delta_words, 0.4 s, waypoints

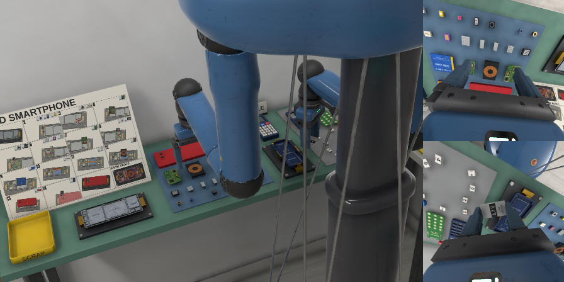R 211 941 1326, 0 100 0, -57 0 -82, 51. L -129 924 1245, 0 100 0, -94 0 -34, 94. Base. Camera 1006, -5 57 82, 100 9 0

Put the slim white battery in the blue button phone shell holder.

R left 46 down 8 near 26 ccw 45 close 10 L right 0 B500500500
